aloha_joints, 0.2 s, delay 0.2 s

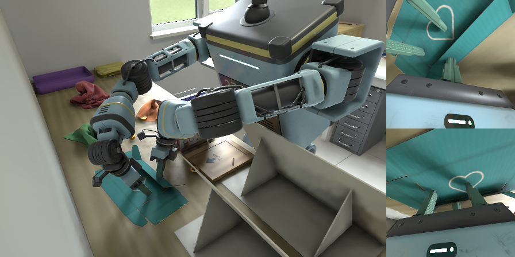R joints 100 8 -107 58 -72 86 -137, 488 -73 817, -41 -3 -91, 8 -100 0, 70. L joints 110 -8 -119 92 -111 68 -124, 416 -81 822, 31 4 -95, -75 -60 -27, 0. Torso joints 452. Base. Camera 671 549 1434, -46 -71 -54, -83 56 -4
[1.918, -0.140, -2.081, 1.606, -1.939, 1.187, -2.158, 0.00, 1.741, 0.141, -1.862, 1.008, -1.260, 1.508, -2.393, 0.63, 0.452, 0.000, 0.000, 0.000]

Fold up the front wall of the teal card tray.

[1.913, -0.140, -2.086, 1.588, -1.942, 1.179, -2.170, 0.00, 1.728, 0.135, -1.869, 0.997, -1.264, 1.504, -2.399, 0.63, 0.452, 0.000, 0.000, 0.000]
